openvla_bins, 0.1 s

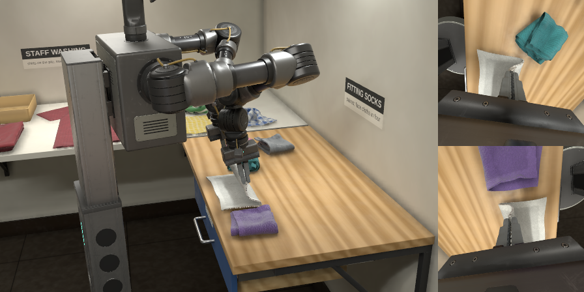R 85 107 1653, 20 90 40, -96 27 -12, 4. L 33 29 1854, 21 90 39, 96 -27 11, 3. Base. Camera 1608, -3 -93 -37

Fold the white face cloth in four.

122 133 128 129 129 126 4 122 132 128 128 129 126 2 128 128 128
